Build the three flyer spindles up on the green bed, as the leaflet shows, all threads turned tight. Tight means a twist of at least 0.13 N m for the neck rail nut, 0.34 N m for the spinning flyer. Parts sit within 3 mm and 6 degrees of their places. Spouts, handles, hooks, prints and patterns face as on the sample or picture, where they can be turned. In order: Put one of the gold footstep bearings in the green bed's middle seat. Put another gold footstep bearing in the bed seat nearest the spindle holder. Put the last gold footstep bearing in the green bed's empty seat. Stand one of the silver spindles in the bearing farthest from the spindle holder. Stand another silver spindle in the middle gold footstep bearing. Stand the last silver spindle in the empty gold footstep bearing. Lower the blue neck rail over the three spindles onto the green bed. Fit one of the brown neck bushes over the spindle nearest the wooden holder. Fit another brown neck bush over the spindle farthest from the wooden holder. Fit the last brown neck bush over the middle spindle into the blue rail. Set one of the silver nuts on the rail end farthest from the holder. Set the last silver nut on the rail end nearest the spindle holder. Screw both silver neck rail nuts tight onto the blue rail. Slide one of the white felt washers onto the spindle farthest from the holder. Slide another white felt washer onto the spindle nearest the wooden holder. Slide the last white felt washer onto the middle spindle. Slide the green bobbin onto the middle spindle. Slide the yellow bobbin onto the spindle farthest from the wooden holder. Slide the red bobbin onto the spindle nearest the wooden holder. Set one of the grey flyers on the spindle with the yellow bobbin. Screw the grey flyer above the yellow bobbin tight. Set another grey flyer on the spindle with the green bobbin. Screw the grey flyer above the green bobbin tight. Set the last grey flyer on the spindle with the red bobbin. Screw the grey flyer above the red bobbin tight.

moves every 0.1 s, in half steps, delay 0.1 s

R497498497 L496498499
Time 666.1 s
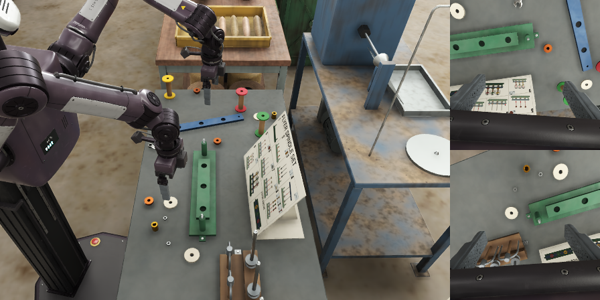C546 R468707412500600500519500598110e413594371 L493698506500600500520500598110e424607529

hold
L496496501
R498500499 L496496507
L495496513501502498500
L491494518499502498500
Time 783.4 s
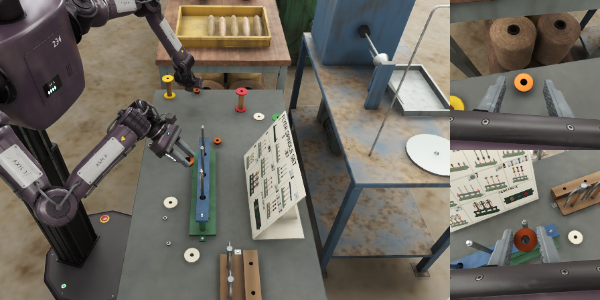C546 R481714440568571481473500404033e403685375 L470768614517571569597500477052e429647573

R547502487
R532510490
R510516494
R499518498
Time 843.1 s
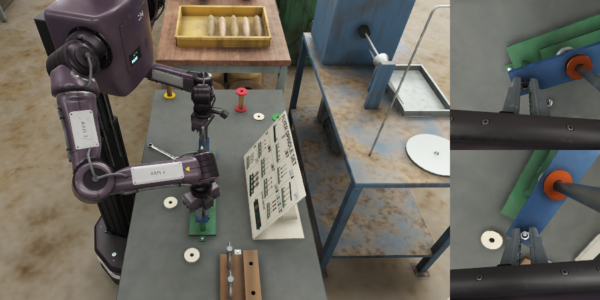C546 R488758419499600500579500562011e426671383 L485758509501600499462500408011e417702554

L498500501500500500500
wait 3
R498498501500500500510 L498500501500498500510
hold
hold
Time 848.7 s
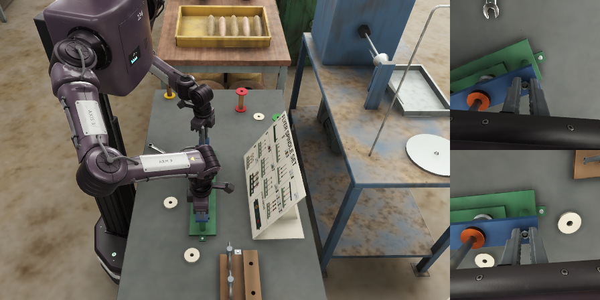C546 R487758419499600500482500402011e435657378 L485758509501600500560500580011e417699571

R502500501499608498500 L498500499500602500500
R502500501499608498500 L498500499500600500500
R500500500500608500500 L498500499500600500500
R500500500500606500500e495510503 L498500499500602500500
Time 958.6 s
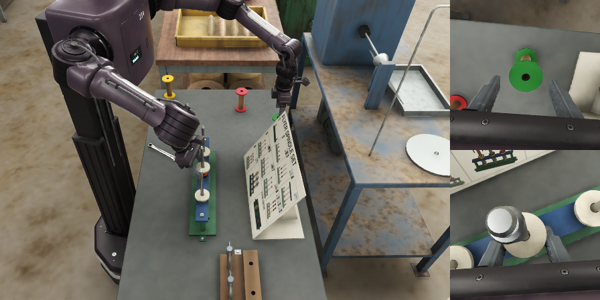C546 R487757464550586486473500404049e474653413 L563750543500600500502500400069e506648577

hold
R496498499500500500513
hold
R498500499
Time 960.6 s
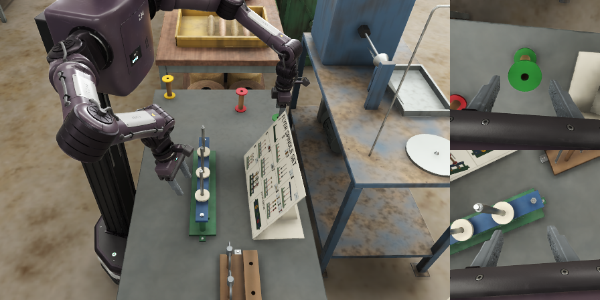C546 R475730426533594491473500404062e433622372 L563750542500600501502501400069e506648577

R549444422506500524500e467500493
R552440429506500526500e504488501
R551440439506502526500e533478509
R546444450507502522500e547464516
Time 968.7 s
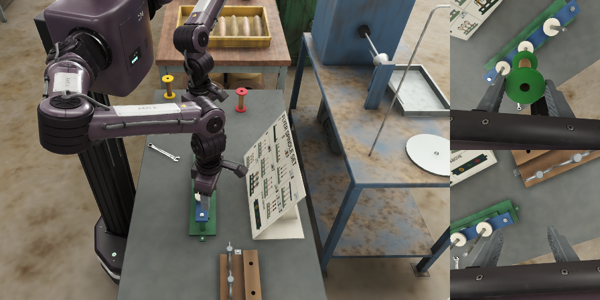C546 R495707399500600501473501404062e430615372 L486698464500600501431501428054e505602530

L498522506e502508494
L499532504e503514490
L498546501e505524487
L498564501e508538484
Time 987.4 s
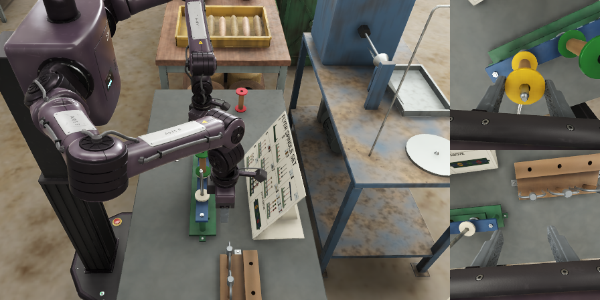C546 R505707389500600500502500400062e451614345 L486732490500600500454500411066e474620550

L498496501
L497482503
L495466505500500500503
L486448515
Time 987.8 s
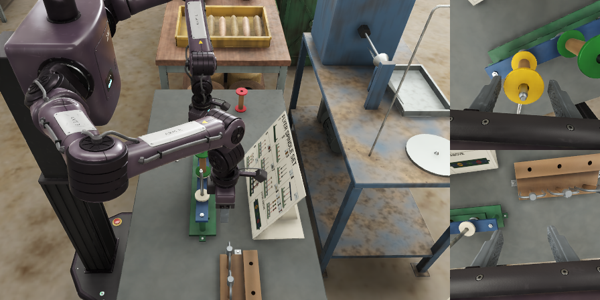C546 R505707389500600500502500400062e451614345 L486730490500600500454500411066e473620550

L479438532
L479452558
L483476582
L501502598500500500500
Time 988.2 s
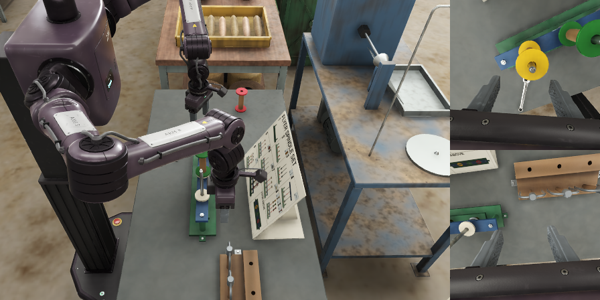C546 R505707389500600500502500400062e451614345 L482719499500600500454500411069e464613564

L521520603e442530572
L534534600e449550561
L539540597e460544541
L543540596e465538532
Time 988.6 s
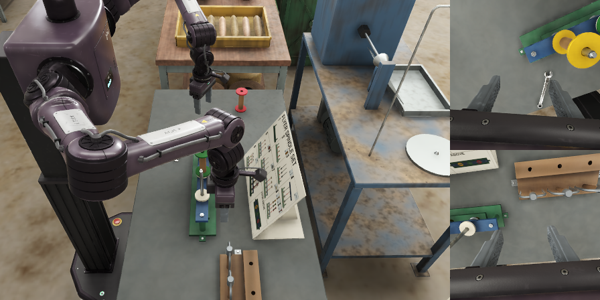C546 R505707390500600500502500400062e451614345 L488724520500600500454500411069e452621577

L544536594e474532522
L546534593e487518511
L549534591e495522505
L549536591e502526501
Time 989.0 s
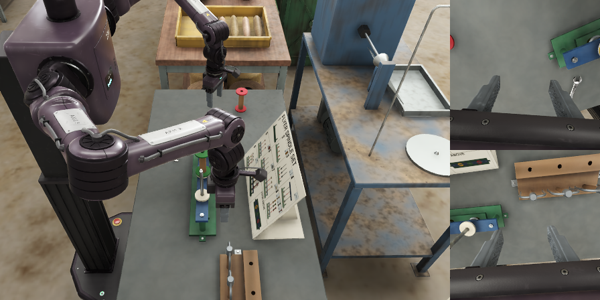C546 R505707389500600500502500400062e451614345 L498732541500600500454500411069e447627581

L549534591
L550532592
L549534591
L549532589
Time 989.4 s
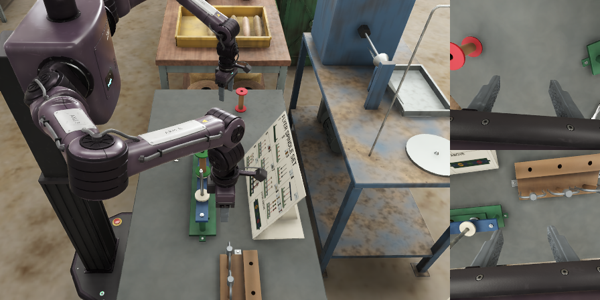C546 R505707390500600500502500400062e451614345 L510740562500600500454500411069e450631579

L549530589
L545526580
L538522570
L530518558
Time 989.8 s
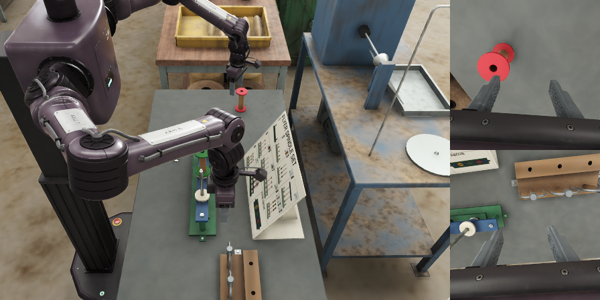C546 R505707390500600500502500400062e451614345 L521747580500600499454499411069e458637571

L522514543
L513506522
hold
hold
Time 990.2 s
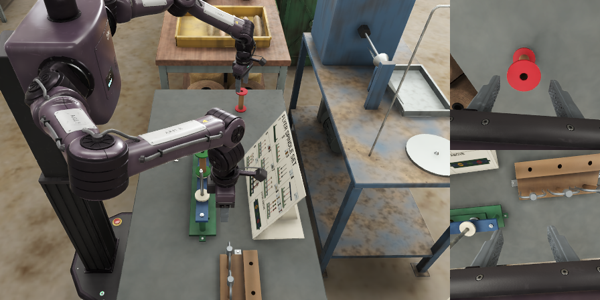C546 R505707390500600500502500400062e451614345 L525750588500600500454500411069e463642566

hold
hold
L496498499
L496502499
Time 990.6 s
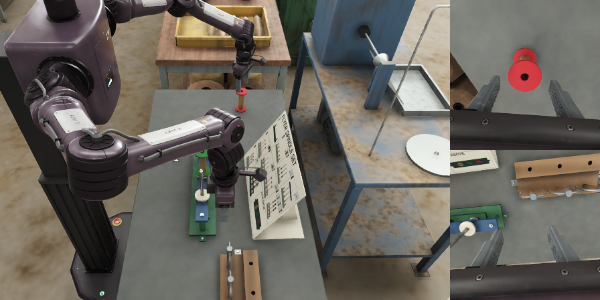C546 R505707390500600500502500400062e451614345 L525750588500600500454500411069e463642566

L496512499
L497522497
L495530497
L497528497
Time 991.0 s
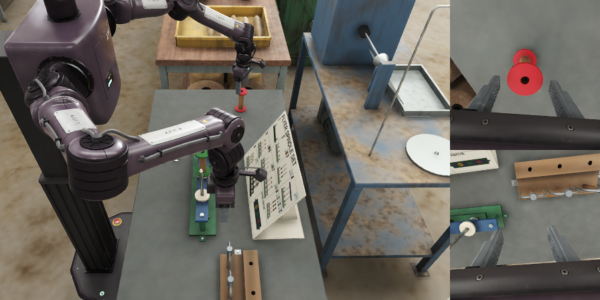C546 R505707390500600500502500400062e451614345 L525755588500600500454500411069e464645564

L496522499
L496512499
hold
hold
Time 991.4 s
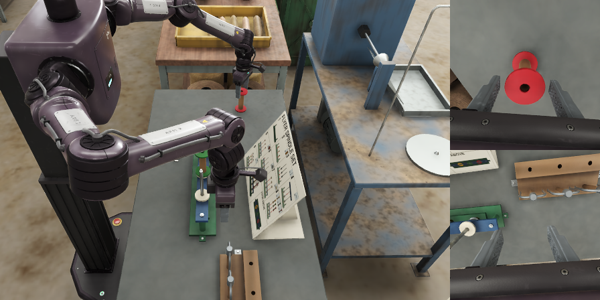C546 R505707390500600500502500400062e451614345 L525759588500600500454500411069e465649561

L494496498500500500481
hold
hold
hold
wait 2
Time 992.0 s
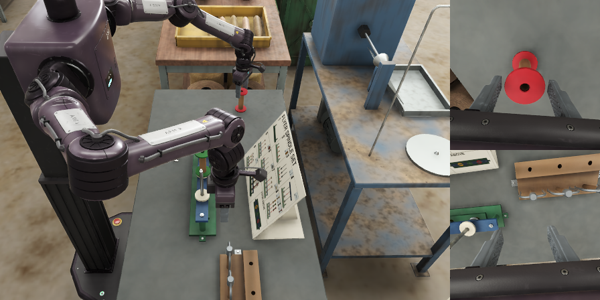C546 R505707390500600500502500400062e451614345 L525759588500600500454500411054e464649561

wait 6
L495496497
hold
hold
L494482498
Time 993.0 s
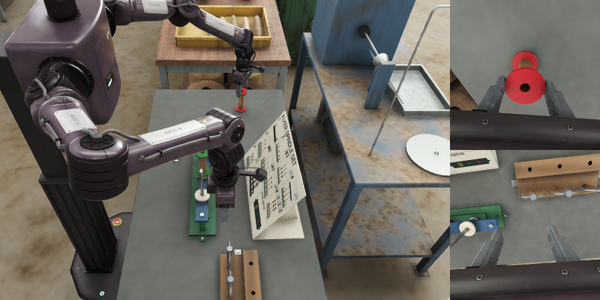C546 R505707390500600500502500400062e451614345 L525758588500600500454500411053e464648561

L495466495
L495448480
L493436457
L494432434e480460528
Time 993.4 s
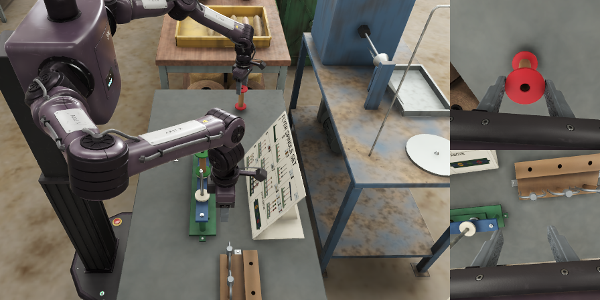C546 R505707390500600500502500400062e451614345 L525751585500600500454500411053e461639569

L495434418e487468519
L494438412e494466509
L493438409
L491440409
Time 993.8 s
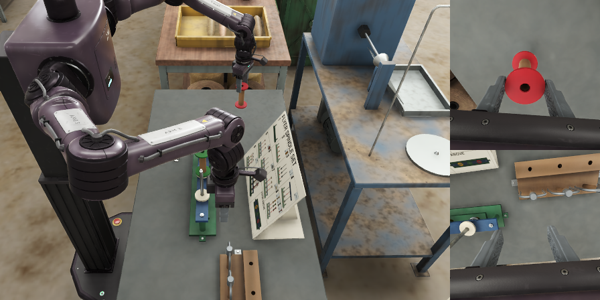C546 R505707390500600500502500400062e451614345 L524737567500600500454500411053e457631573

L491440409
L489442408
L487442408
L487444408
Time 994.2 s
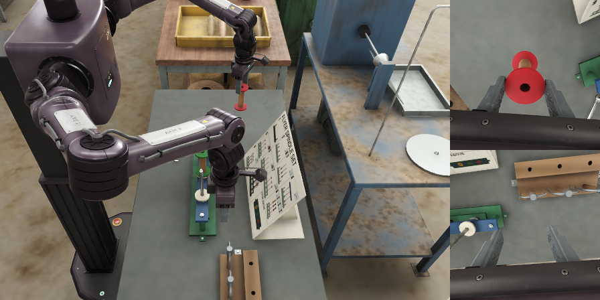C546 R505707389500600500502500400062e451614345 L522724547500600500454500411053e458626572

L487446408e526462470
L485446405e528448464
L483446407e527452461
L479450406e529454454
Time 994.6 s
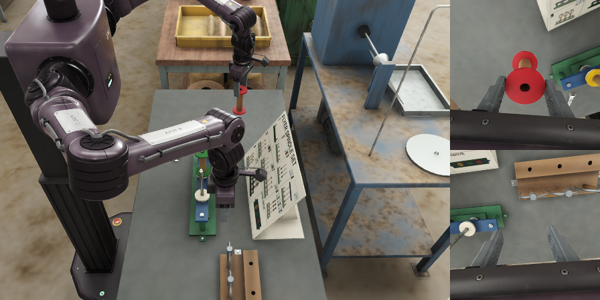C546 R505707389500600500502500400062e451614345 L519712527500600500454500411053e463617566

L477454405e527458453
L475456405e525462451
L473458404e524464446
L471460406e523466444
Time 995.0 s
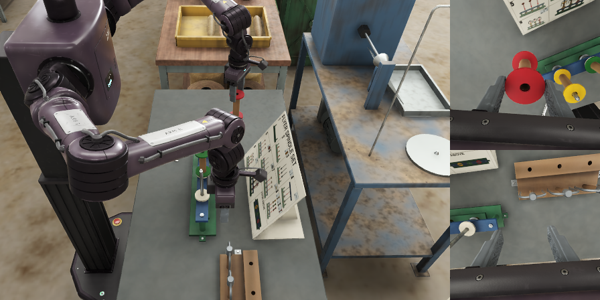C546 R505707389500600500502500400062e451614345 L515702505500600500454500411053e467608556

L469464405e521462437
L465468404e521470435
L459474403e521484437
L454480405e519490437
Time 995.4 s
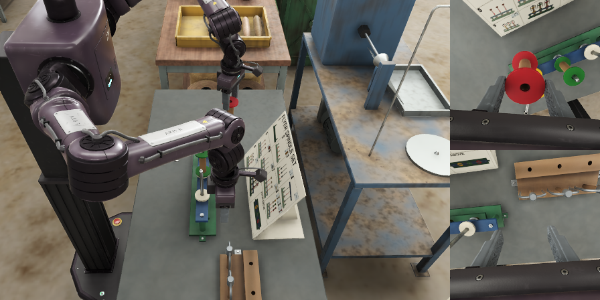C546 R505707389500600500502500400062e451614345 L508695484500600500454500411053e471601543

L452486407e512478429
L447492410e511482426
L442500413e514498431
L442506421
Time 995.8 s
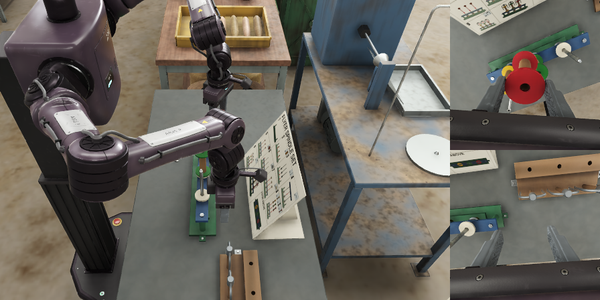C546 R505707389500600500502500400062e451614345 L497693463500600500454500411053e474598528

L446510430
L459512452
L472508472
L485504488
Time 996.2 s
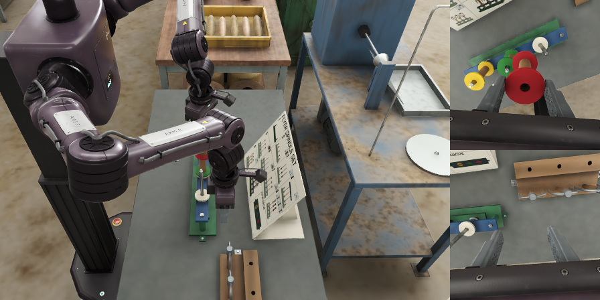C546 R505707389500600500502500400062e451614345 L487695450500600500454500411053e476600518

hold
L497498503
hold
hold
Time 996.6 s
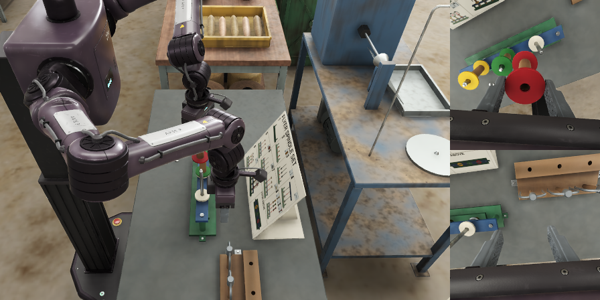C546 R505707389500600500502500400062e451614345 L486696449500600500454500411053e476600518

hold
L499498504
L500500506
hold
hold
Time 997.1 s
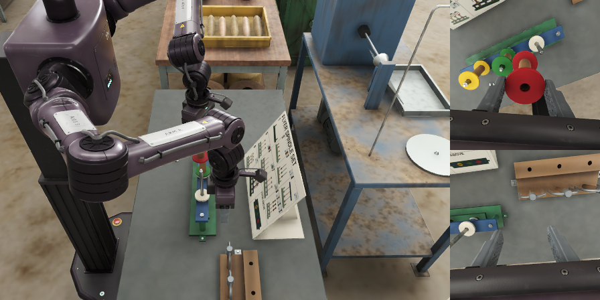C546 R505707389500600500502500400062e451614345 L486696449500600500454500411053e476600518

hold
L497498487
L499498471
L499498456
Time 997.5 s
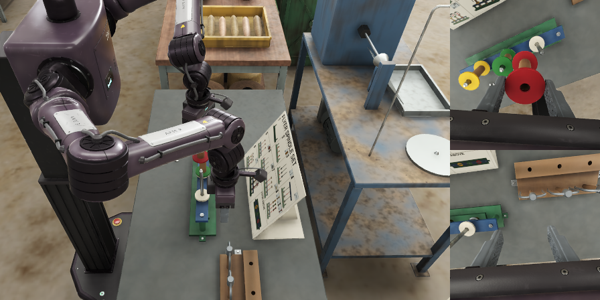C546 R505707389500600500502500400062e451614345 L486696447500600500454500411053e476601515

L500502451
L501510465
L499518487
L498520499
